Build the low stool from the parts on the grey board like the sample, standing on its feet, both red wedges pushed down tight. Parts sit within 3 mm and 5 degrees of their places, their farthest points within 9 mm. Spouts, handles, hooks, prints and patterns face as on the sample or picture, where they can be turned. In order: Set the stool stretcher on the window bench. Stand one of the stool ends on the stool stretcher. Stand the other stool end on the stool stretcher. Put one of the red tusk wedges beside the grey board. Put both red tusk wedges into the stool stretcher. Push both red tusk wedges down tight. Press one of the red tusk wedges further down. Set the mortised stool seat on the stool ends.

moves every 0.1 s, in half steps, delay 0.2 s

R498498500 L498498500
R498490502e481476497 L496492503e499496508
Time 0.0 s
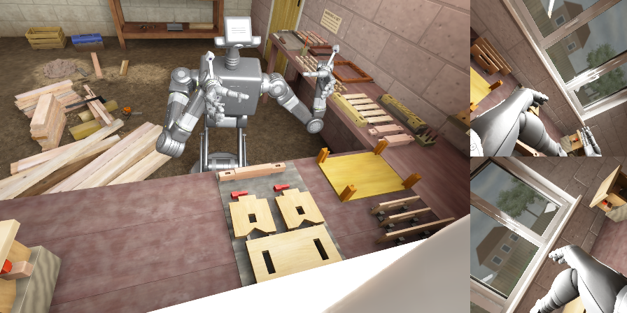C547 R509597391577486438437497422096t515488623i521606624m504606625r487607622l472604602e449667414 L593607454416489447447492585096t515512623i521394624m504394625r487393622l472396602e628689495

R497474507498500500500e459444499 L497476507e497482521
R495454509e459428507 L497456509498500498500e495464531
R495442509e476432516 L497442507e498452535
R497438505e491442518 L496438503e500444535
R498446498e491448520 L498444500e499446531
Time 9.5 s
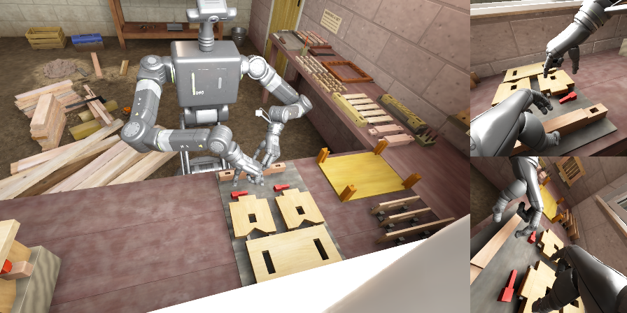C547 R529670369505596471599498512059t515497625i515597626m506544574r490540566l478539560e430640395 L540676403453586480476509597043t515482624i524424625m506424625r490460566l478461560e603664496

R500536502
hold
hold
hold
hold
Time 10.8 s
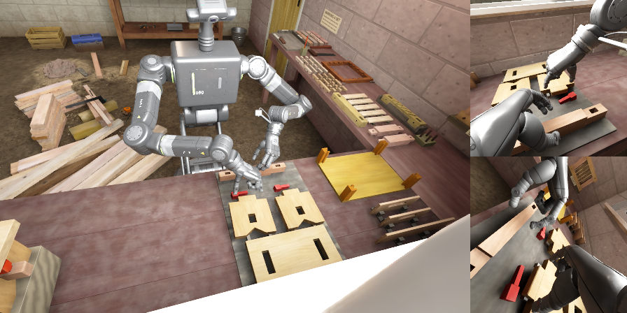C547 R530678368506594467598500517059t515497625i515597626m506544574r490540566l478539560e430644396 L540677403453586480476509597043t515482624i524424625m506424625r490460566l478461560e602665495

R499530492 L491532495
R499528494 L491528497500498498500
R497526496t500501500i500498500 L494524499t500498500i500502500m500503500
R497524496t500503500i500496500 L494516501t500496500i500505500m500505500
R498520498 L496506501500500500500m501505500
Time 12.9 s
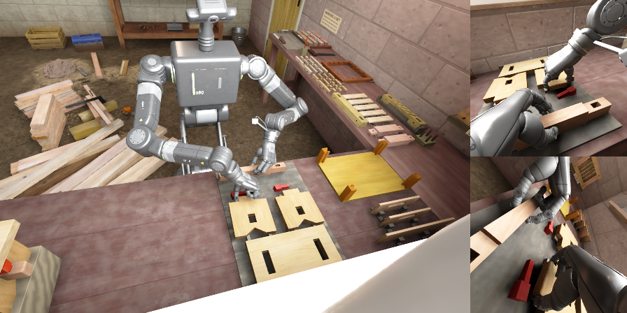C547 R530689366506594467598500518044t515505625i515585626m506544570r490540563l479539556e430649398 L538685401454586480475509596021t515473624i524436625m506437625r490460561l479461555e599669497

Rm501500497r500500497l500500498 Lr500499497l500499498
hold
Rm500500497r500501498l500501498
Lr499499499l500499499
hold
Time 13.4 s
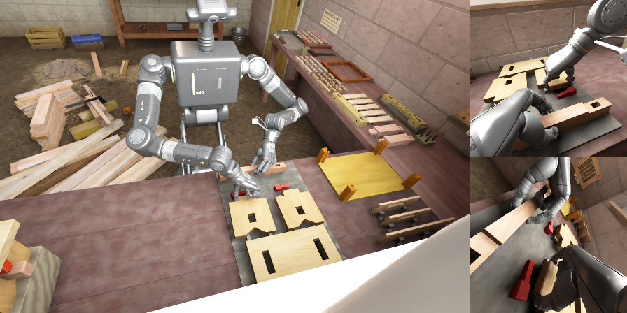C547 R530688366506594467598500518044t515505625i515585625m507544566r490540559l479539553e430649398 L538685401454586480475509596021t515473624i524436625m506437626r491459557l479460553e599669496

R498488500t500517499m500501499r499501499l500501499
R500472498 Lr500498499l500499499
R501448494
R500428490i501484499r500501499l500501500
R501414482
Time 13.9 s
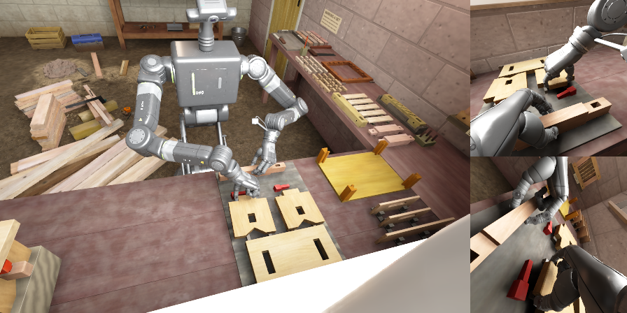C547 R530685365506594467598500518045t515505625i515585625m507545563r490541557l478541551e430647397 L538685401454586480475509596021t515473624i524436625m506437626r490458556l478458551e599669496

R504410473
R506408464e524442486
R507408456e530438487
R498408452500504500500
R484410454502512500500
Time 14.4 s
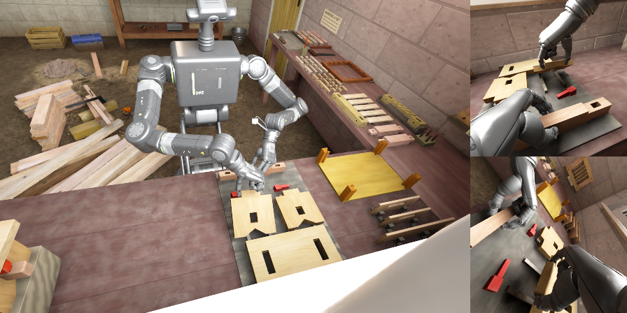C547 R532666359506594467598500518044t516505625i515585625m507545563r490542556l478542551e435635394 L538685401454586480475509596021t515473624i524436625m506437626r490457556l478458551e599669496

R459422464506522499500
R435442475510532500500
R413464480512538498500
R406482482513542496500
R404492482513542494500e421502501 L498490500
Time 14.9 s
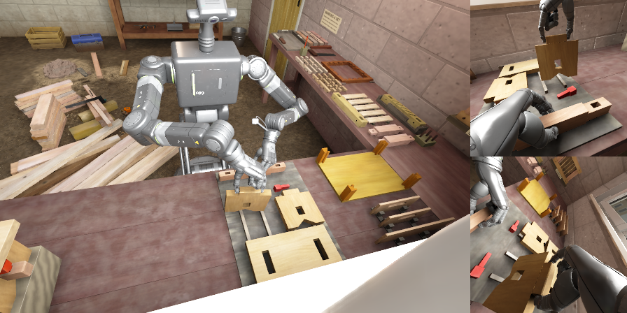C547 R523649350501596471600499502044t515505625i515585625m507545563r490542556l478542551e430626392 L539685401454586480475509596021t515473624i524436625m506437626r490457556l478458551e599669496

R402496482515540495500 L498476500
R402496482513540496500 L493458495
R402498482513540496500 L483448485
R402498482513542494500 L462450466
R400498483515542493500 L440464445502500498500
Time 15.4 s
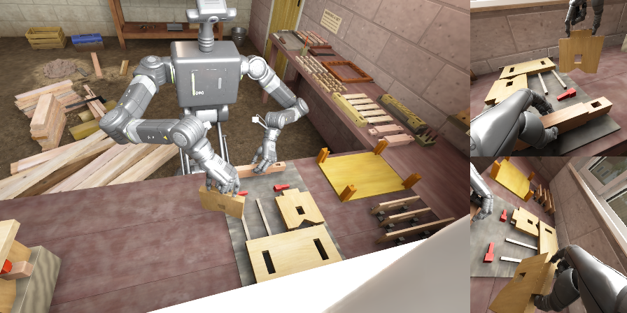C547 R500648345497598482595497468044t515505625i515585625m507545563r490542556l478542551e412628393 L538681401454586480475509596021t515473624i524437625m506437626r490457556l478458551e599669492

R400496483513540494500 L425476430
R400496483513540496500 L418482423501500496500
R402496482513540494500e439494523 L418482421501500496500
R402496484513540492500 L416482421
R402496482510540490500 L418482421502498498500
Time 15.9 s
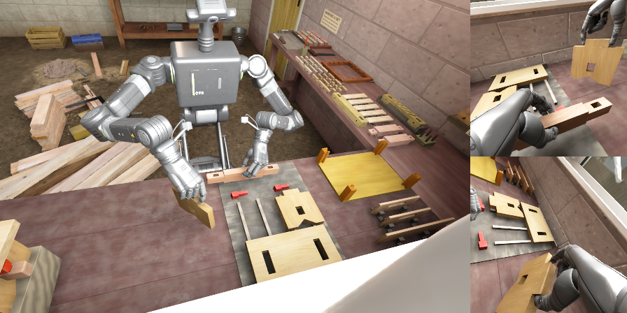C547 R476648341498600495578498438044t515505625i515585625m507545563r490542556l478542551e396629398 L523674385455587481475508597021t515473624i524437625m506437626r490457556l478458551e584674466

R400496484510542490500 L418484423502498498500
R402496484509542490500 L420484422501498496500
R402496484508540488500 L420484422e422468422
R404496484506540489500 L420482422500500498500e423462428
R402498486506540489500 L420482422500500498500e420458434
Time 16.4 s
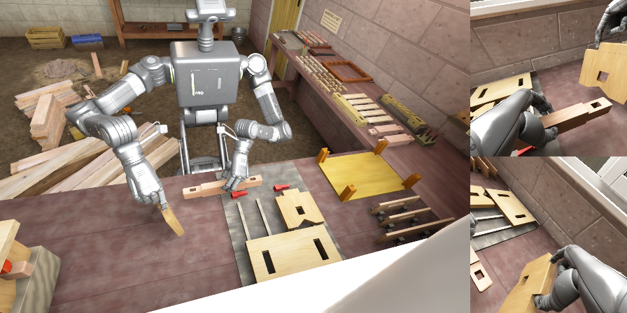C547 R453648337507600503552499415044t515505625i515585625m507545563r490542556l478542551e381629406 L503671366458589483475507597021t515473624i524437625m506437626r490457556l478458551e565670444

R415508488506536489500 L425486428502500498500e419458443
R436530491505528491500 L432494434e425462454
R465546496503516495500 L452508453e447476473
R486546500 L475520474
R498530502500502500500 L497522492
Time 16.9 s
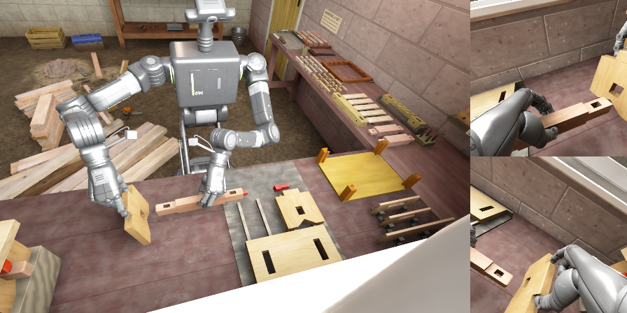C547 R433652333517598504526500403044t515505625i515585625m507545563r490542556l478542551e372631413 L484669348460590484475506597021t515473624i524437625m506437626r490457556l478458551e547660431

R503512504
hold
Rt502517500r500501499
hold
hold
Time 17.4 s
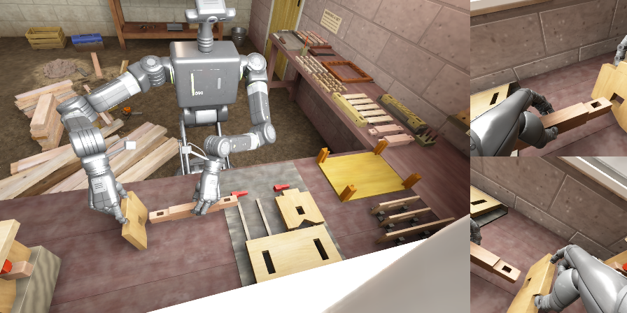C547 R432658333517598504524500403044t515505625i515585625m507545563r490542556l478542551e371632414 L482673346460590484475506597021t515473624i524437625m506437626r490457556l478458551e546661431

hold
R505496503 L505496503
R507494505 L505496505
L505496505
hold
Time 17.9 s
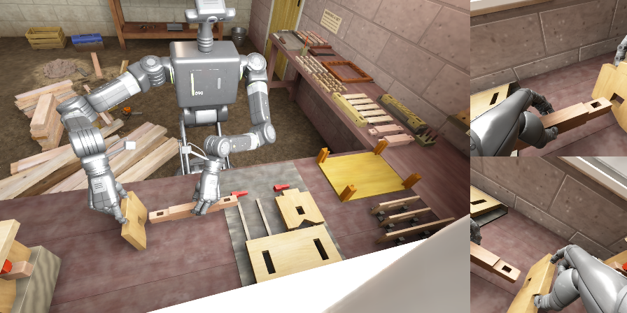C547 R432658333517598504524500403044t515505625i515585625m507545563r490543556l478542551e372632414 L482673346460590484475506597021t515473624i524437625m506437626r490457556l478458551e547662432

hold
R500496502
Rt501520499i501481498 Lt502481494i499509497m500510496
R501500504499498504500t502525498i502475497 L500496502500500498500t502475492i498511496m500512495
R501506506499498508500t502526497 L500498502t503475491i498512496
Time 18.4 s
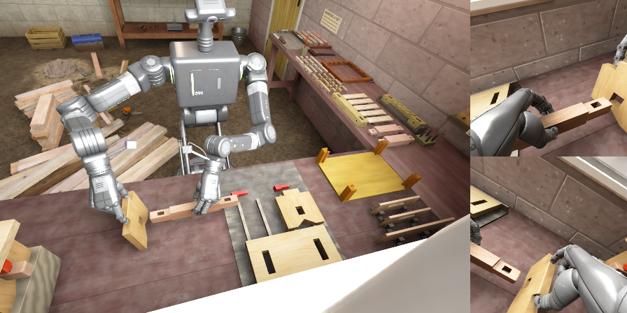C547 R432658333517598504524500403044t515505625i515585625m507545563r490543556l478542551e372632414 L483673346460590484475506597021t515473624i524437625m506437626r490457556l478458551e547662432

R501514506499498508500t502528497i503473496 L498498502t503473491i498513496m499514494
R501518504 L498498502
R503520504 L496498501
R501520504 L494498501e501488494
R500522502501500496500 L494500499e505484491
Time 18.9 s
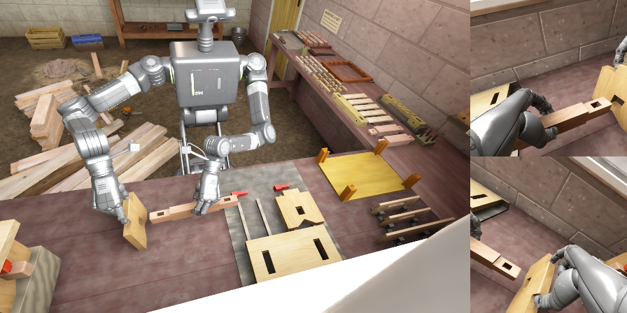C547 R432661333513599504525500403044t516506625i516585625m507545563r490543556l478542551e372633414 L482673346461590484475507597020t515473624i523437625m506438625r490457556l478458551e546661432

R498520502504500489500 L494500499500500498500e507484491
R496518501507500481500 L496502499e501490494
R494516501510500476500 L494500499
R494516503509500472500 L494500499
R496516503509500472500 L494500499500500498500
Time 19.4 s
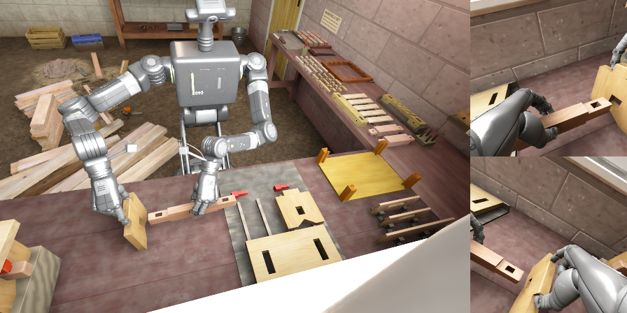C547 R432662333522597505525500403044t516505625i516584625m507545563r490543556l478542551e370634416 L481674345461591484475507597020t515473624i523437625m506438625r490457556l478458551e547659430

R498516502507500472500 L496498501
R498518502507500472500 L496498501e503488493
R498518502507500472500 L496498501e507484493
R498518502507500472500 L498498500e509484492
R499518504507500472500e492512514 L498496500500502500500
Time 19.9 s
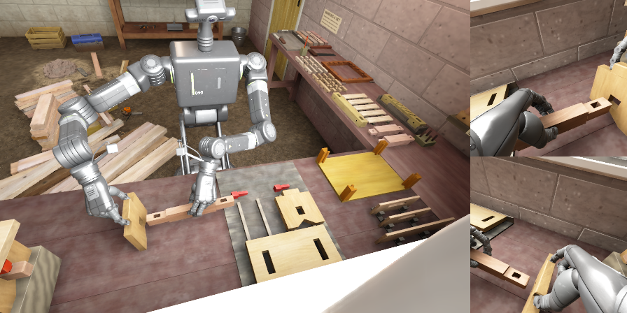C547 R432662333544589512526500403044t516505625i516584625m507545563r490543556l478542551e369637419 L479675345462591484475507597020t515473624i523437625m506438625r490457556l478458551e547657429

R496520503509500472500 L498498500
R499520504508500476500
R501518504507500481500
Rt498528497i501474496
hold
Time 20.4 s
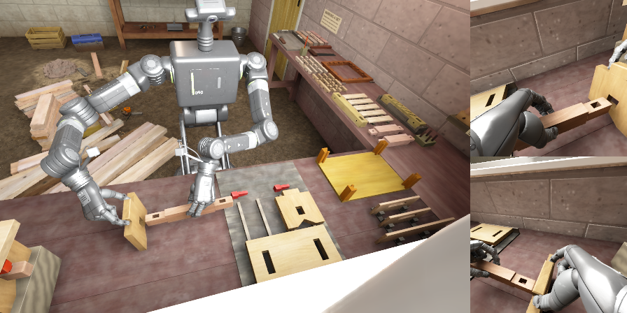C547 R431662333562576516526499403044t518505625i517584625m507545563r490543556l478542551e368640421 L478675345462591484476507597020t515473624i523437625m506438625r490457556l478458551e547656429

hold
L498496500
L493496497
L489496496e490490491
L487498496e494486491
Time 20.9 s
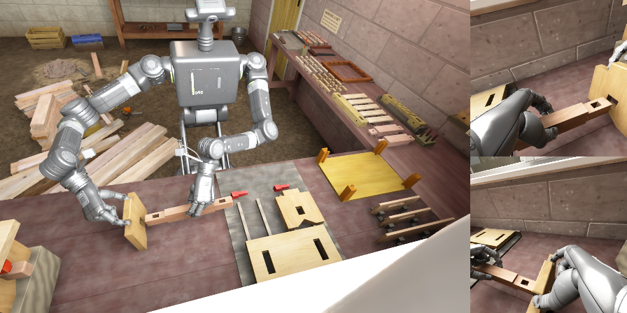C547 R432662333565574517526499403044t518505625i517584625m507545563r490543556l478542551e368640421 L478675344462591484476507597020t515473624i523437625m506438625r490457556l478458551e546656428

L488498498e496482490
L488498498e496482490
L488498498e494482491
L488498498e492484491
L486498498e492482491
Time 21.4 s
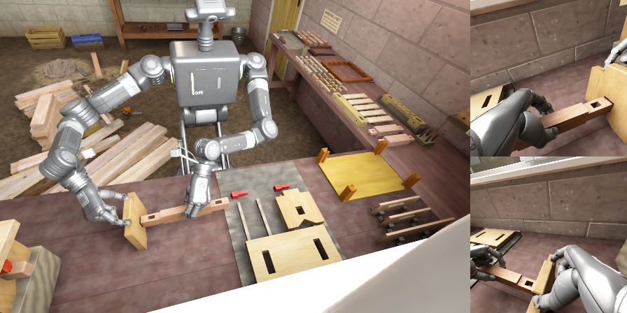C547 R432662333565574517526499403044t518505625i517584625m507545563r490543556l478542551e368640421 L475676343462591484476507597020t515473624i523437625m506438625r490457556l478458551e545652426

L488498500e492484491
Rt497528497 L494498499e495488495
L498498500
hold
hold
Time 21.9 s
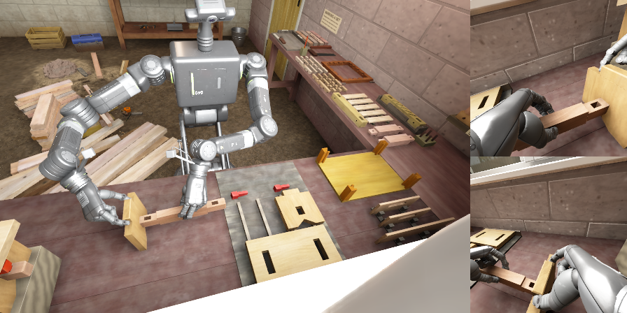C547 R431662333565574517525499403044t518505625i516584625m507545563r490543556l478542551e368640421 L472676343463591484476507597020t515473624i523437625m506438625r490457556l478458551e544649425

hold
L494496501
L486498498e488484492
L473498494e482472487
L468500493e477464484
Rt496528497 L464500492e469466485
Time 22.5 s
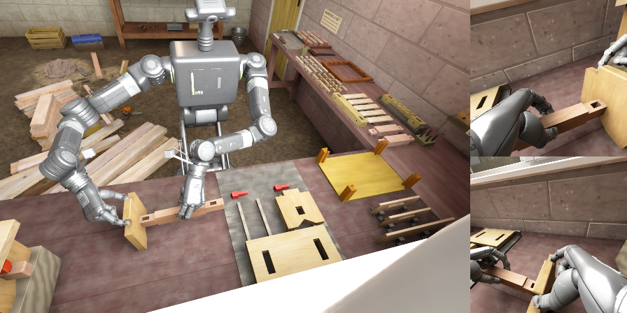C547 R432662333565574517525499403044t518505625i516584625m507545563r490543556l478542551e368640421 L469676342462591484476507597020t515473624i523437625m506438625r490457556l478458551e543647424

L464500492e467466487
L466498494e468470489
R503516506502500502500 L471498497500502500500e470476491
L479498497e475482494
L483500497e479484495
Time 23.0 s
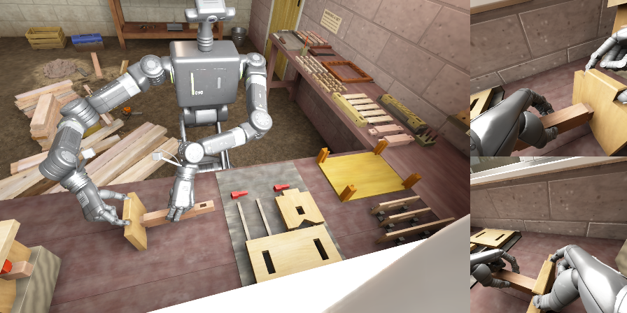C547 R431662333565574517525500403044t517505625i516584625m507545563r490543556l478542551e368640421 L461677340463591484476507597020t515473624i523437625m506438625r490457556l478458551e536640421

L492502499499500504500e493490497
L498504502499500506500e506496499
L501502504499500506500e508500499
L500500502
hold
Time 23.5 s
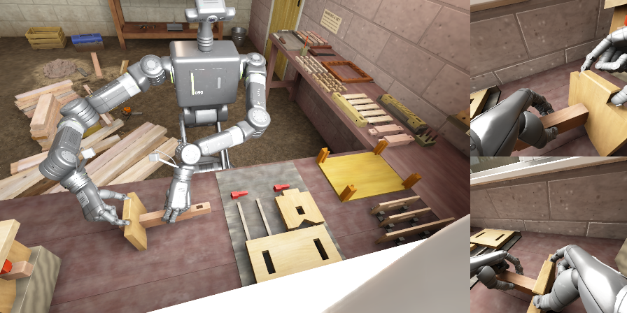C547 R432662333565574517525500403044t517505625i516584625m507545563r490543556l478542551e368640421 L459677340460590483476507597020t515473624i523437625m506438625r490457556l478458551e535638421

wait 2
L498500502t501486496i499506498m500507498
Lt501500500i500501500m500501500
Lt500501500i500499500m500499500
Lt500501500i500498500m500498500
Lt500501500i500498500m500498500
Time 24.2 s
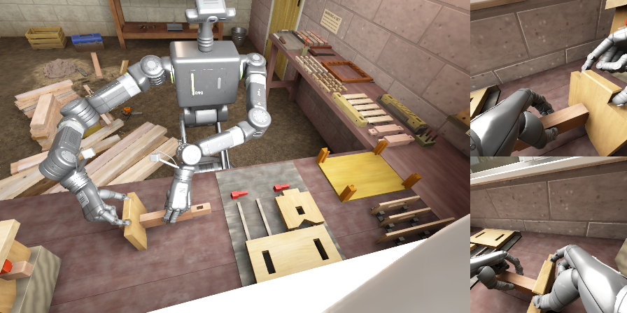C547 R431662333565574517525500403044t517505625i516584625m507545563r490543556l478542551e368640421 L459678339460590483476507597023t514475625i523436626m506437626r490457556l478458551e535638421

Rt495528497 Lt500502500i500498500m500498500
Lt501507500i500492500m500491499r500502504l501502502
Lt501506500i500491500m500490499r500501503l500501502
Lr500502507l501502506
Lt500501500i501497500l500500504
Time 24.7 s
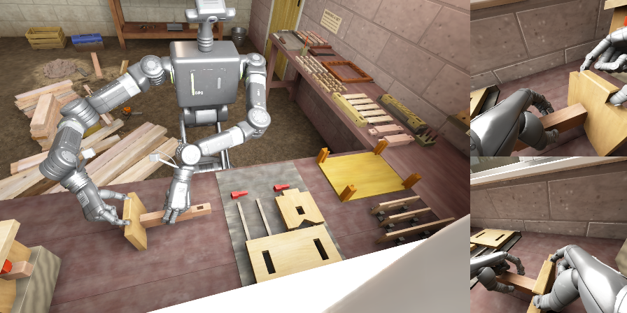C547 R432662333565574517525500403044t517505625i516584625m507545563r490543556l478542551e368640421 L458678340460590484476507597037t515481625i523428626m506428625r490458559l478459553e535638421

Lr500500504l500501502
Lr500500502l500500502
Lr500500502
hold
Lm501500500r500500501l500500501
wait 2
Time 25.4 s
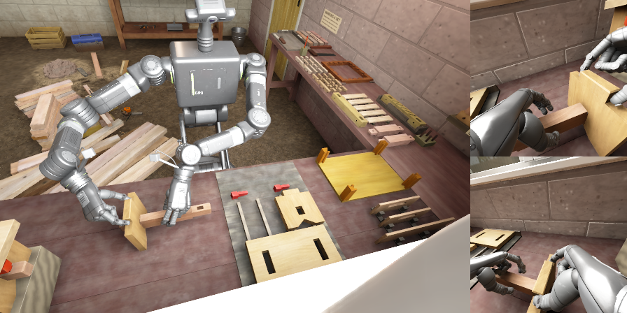C547 R432662333565574517525500403044t517505625i516584625m507545563r490543556l478542551e368640421 L459678340460590484476507597041t515482625i524425626m507425625r490459566l479460559e535638421

Ll501500501
hold
L500498500
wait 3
L505484503t500502500i500497500m500498500e506482497
L513466504t500508500i500492500m500492500e517464493
L530446507500504498500t500513500i500487500m500487500e537456494
L547440514501510496500t500516500i500484500m500484500e557470499
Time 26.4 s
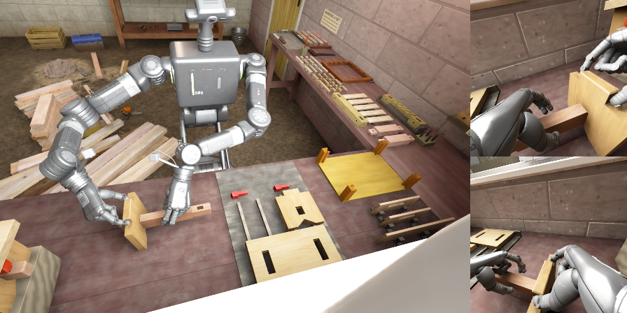C547 R432662333565574517525500403044t517505625i516584625m507545563r490543556l478542551e368640421 L459675340460590483476507597047t515484625i524422626m507422625r490459566l479460559e536635420

L570454521501522492500t500515500i500486500m500485500
L588478526502532488500
L598496528502536486500
L598500530502538486500
Rt494528496 L596502530501538484500
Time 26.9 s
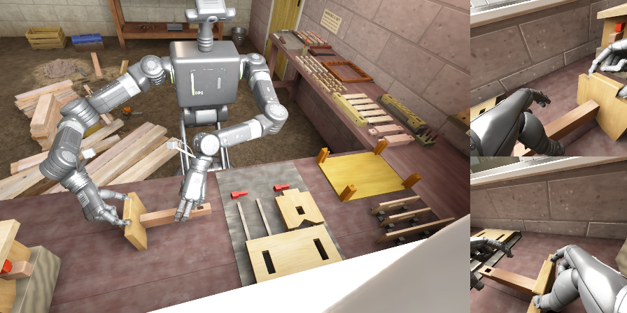C547 R432662333565574517525500403044t517505625i516584625m507545563r490543556l478542551e368640421 L476667345464593491495508600086t515504625i524403626m507403625r490459566l479460559e555630422

R501516504 L596502530501540484500e582488531
L596502530499540484500e577486534
L598502530499540484500
L598504530497538484500
L596504530495538485500
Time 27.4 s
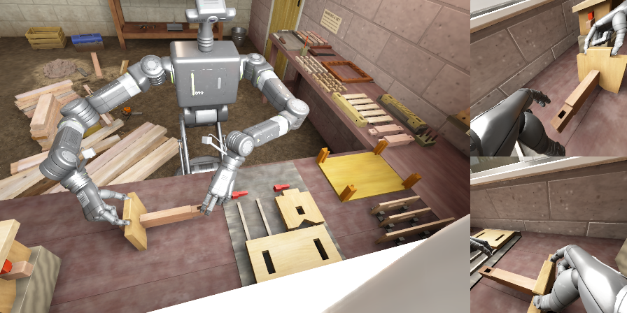C547 R432662333565574517525500403044t517505624i516584625m507545563r490543556l478542551e368640421 L500668352476597501528506596086t515504625i524403626m507402625r490459566l479460559e575628430

L596504530495538485500
L596502530493540485500
L594502531494538487500
L595504533494538487500e548498543
L595504533494538487500
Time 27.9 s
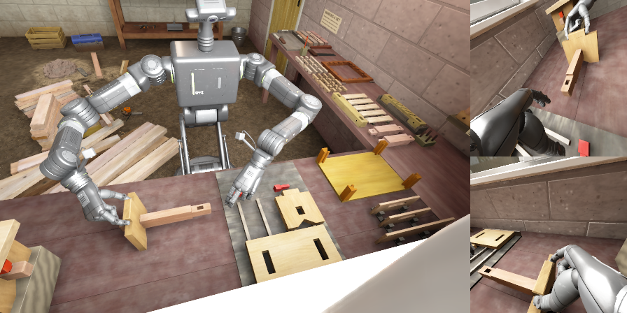C547 R432662333565574517525500403044t517505624i516584625m507545563r490543556l478542551e368640421 L523669359488599502557505582086t515504625i524403626m507402625r490459566l479460559e589629440

L597504532491540485500
L597504532490540488500
L596502530488538488500
L597504532488538490500
L597504532488538490500
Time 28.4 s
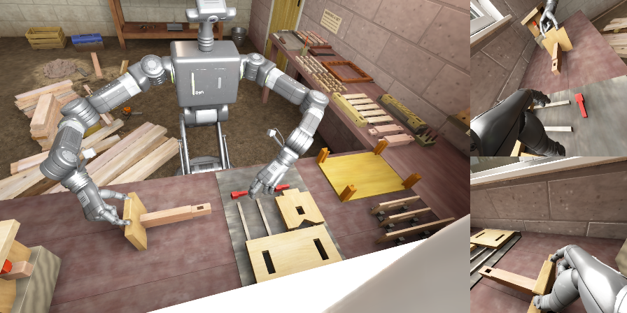C547 R432662333565574517525500403044t517505624i516584625m507545563r490543556l478542551e368640421 L547670367499600496580503560086t515504625i524403626m507402625r490459566l479460559e599630451

L595504533488540490500e527498538
L592506531488538490500
L584512528488534492500
L571522524491528493500
L545530515495518495500
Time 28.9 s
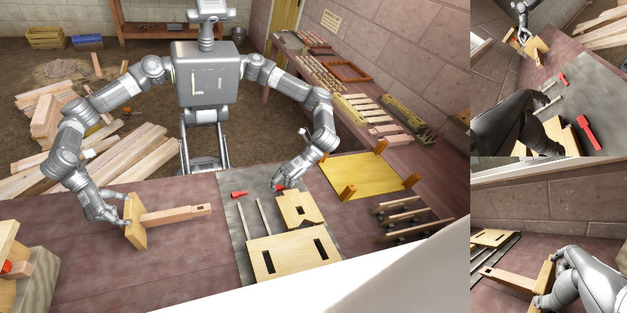C547 R432662333565574517525500403044t517505624i516584625m507545563r490543556l478542551e368640421 L570672374503599486595501532086t515504625i524403626m507402625r490459566l479460559e605631461

L519532505
L502522500
hold
L498500500
hold
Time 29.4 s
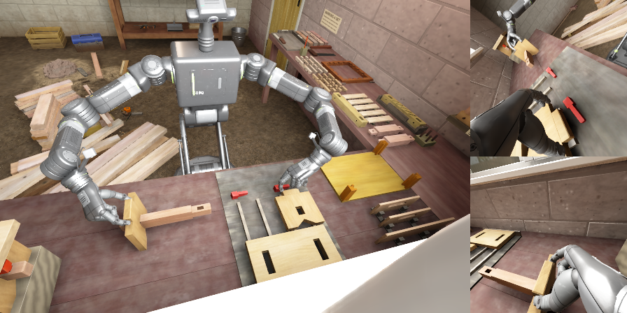C547 R432662333565574517525500403044t516505624i516584625m507545563r490543556l478542551e368640421 L576678376504598483597500524086t515504625i524403626m507402625r490459566l479460559e606634462

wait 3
L498498500
hold
hold
Li499499500m499501500
Lt500502500i497497500m499514498
Lt500505499i494494499m498540483
Lt500507498i493493498m499547464
Lt500506498m501534454
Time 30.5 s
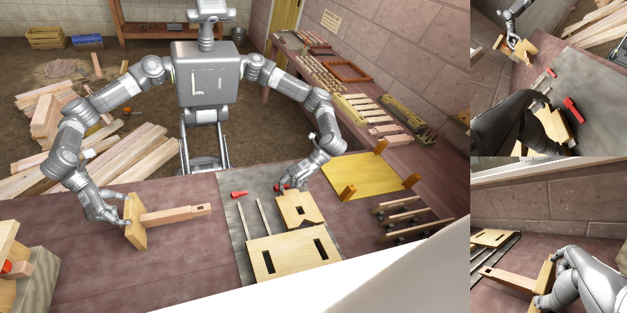C547 R432662333565574517525500403044t516505624i516584625m507545563r490543556l478542551e368640421 L575678376504598483597500525080t515506624i521399625m505422621r490459566l479460559e606634462

Li497497499
Lt501502500
hold
hold
hold
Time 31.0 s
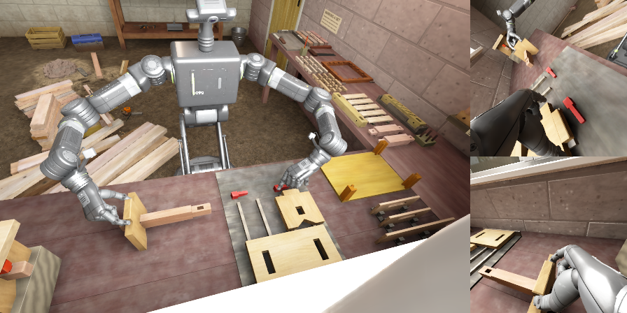C547 R432662333565574517525500403044t516505624i516584625m507545563r490543556l478542551e368640421 L575678376504598483597500525073t515513623i515394624m506456575r490459566l479460559e606634462

L498512498t500495502i500505502
L497528496
L497536496
L500534498t500494500i500506500
L500532498i500505500
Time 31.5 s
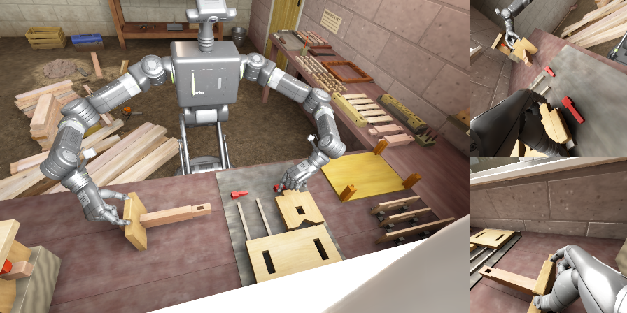C547 R432662333565574517525500403044t516505624i516584625m507545563r490543556l478542551e368640421 L575682376505598483597500525066t516508624i515399625m506456575r490459566l479460559e605635462

L500528498t500495500i500505500
L500516498t500495500i500505500
L500506500t500494500i500506500
Lt500495500i500505500
Lt500495500i500505500
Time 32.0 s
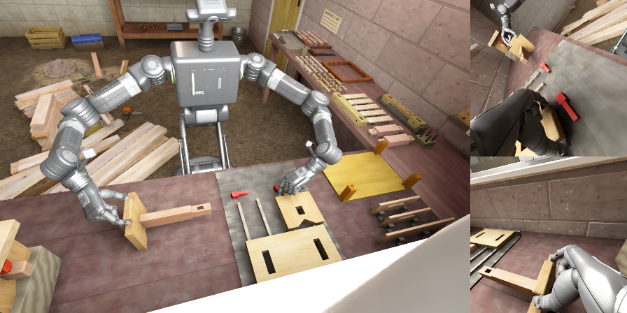C547 R432662333565574517525500403044t516505624i516584625m507545563r490543556l478542551e368640421 L575688375505598483597500525052t516499624i515408625m506456575r490459566l479460559e605638462

Lt499494500i499505500
Li499505500
Lt500499500i500502500
Lt500493500i501508500m500500498r500500499l500500499
Lt501485500i502515500m500500497r500500497l500500497
Lt501481499i502518499m500500497
Li501517499m500500497r500500497l501500498
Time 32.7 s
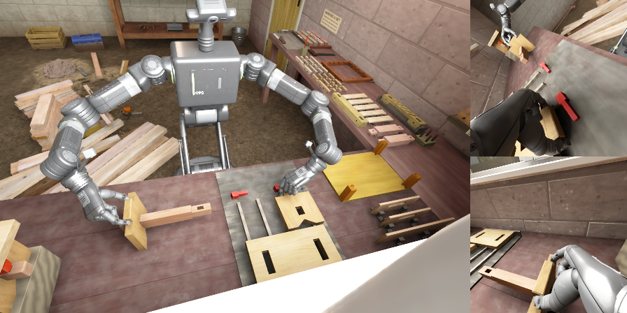C547 R432662333565574517525500403044t516505624i516584625m507545563r490543556l478542551e368640421 L575688375505598483597500525045t515495624i515414625m506456574r490459565l479460559e605638462

Lt501481499i501518499m500500497r500500497l501499498
Lt500481499m500500497l501499498
L498490500m500500497r500500497l500500498
L500474498m500500497l500500498e501484496
L501450492m500500497r500499497l500500498e501474492
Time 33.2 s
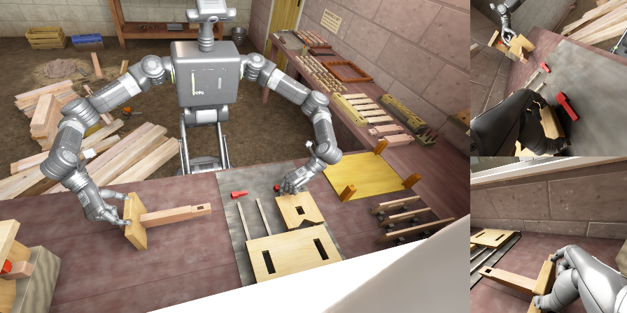C547 R432662333565574517525500403044t516505624i516584625m507545563r490543556l478542551e368640421 L575688375504598483597500525044t516494624i515414626m506456569r490459561l479459555e605638462

L502430488e500468486
L503416481m500500497l500499498e496464478
L506410475t501481499r499499498
L506408464
L507410456
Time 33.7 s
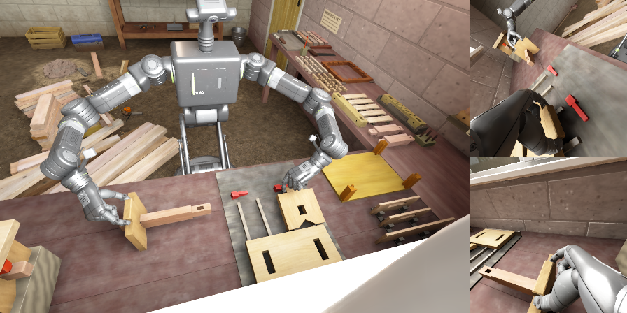C547 R432662333565574517525500403044t516505624i516584625m507545563r490543556l478542551e368640421 L576674372504598483597500525043t515494624i515414626m506456564r490459557l479459552e604630458

L500414453500496500500
L486418456502486502500
L468434465507474503500
L449452476507464503500
L439468486507460503500e500482500
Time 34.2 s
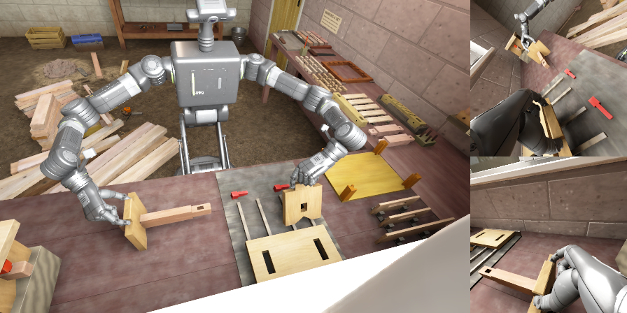C547 R432662333565574517525500403044t516505624i516584625m507545563r490543556l478542551e367640421 L576654362504599485595501530043t516494624i515414626m506456563r490458556l478459551e597622447

L438476492507458505500e505482505
L438478492509458507500
L438480494509458507500
L436480493507458507500
L436484493505458507500
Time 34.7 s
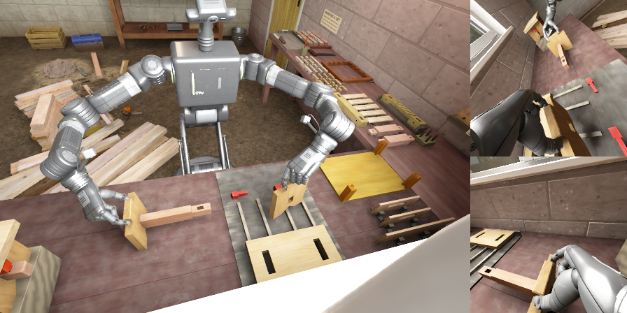C547 R432662333565574517525500403044t516505624i516584625m507545563r490543556l478542551e368640421 L562648359504600494580500560043t515494624i516414626m506456563r490458556l478459551e597618446

L436488493505458507500
L436492493504458510500
L436494495504458510500
L438496494504458511500
Rt493528497i502474496 L436494493504458511500e481482483
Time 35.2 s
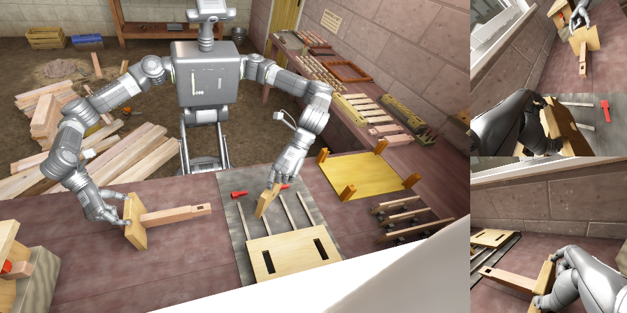C547 R432662333565574517525500403044t516505624i516584625m507545563r490543556l478542551e368640421 L546645357499600499555501584043t515494624i516414626m506456563r490458556l478459551e594615444

L436498493504458511500e479482481
L436496495502458510500
L436498495502458510500
L436496495504458510500
L436496495504458511500
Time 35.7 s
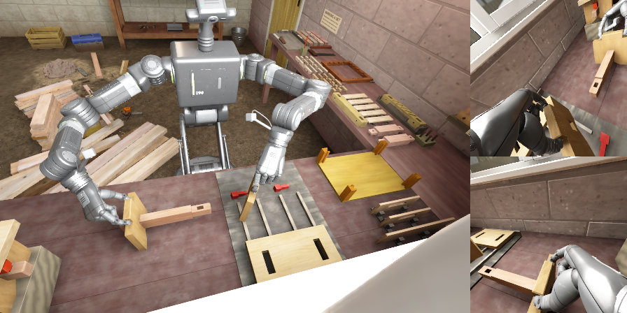C547 R432662333565574517525500403044t516505624i517584625m507545563r490543556l478542551e368640421 L531645355491600500523502597043t515494624i515414626m506456563r490458556l478459551e589612439

L436496495504458510500
L436498495502458510500
L438506494502462510500e453488472
L442520494499468508500
L452532494499478506500
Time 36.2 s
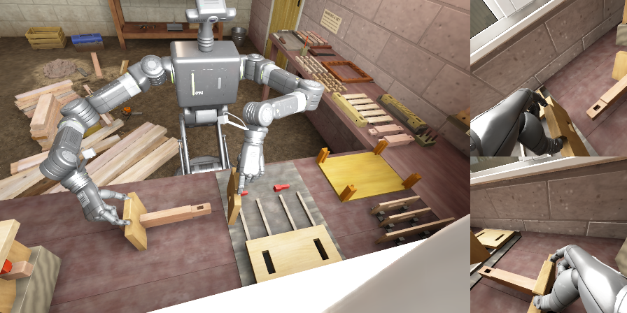C547 R432662333565574517525500403044t516505624i517584625m507545563r490543556l478542551e368640421 L515645353483599498488500599043t515494624i515414626m506456563r490458556l478459551e578609431

L467536495
L486528498
L496512501
hold
hold
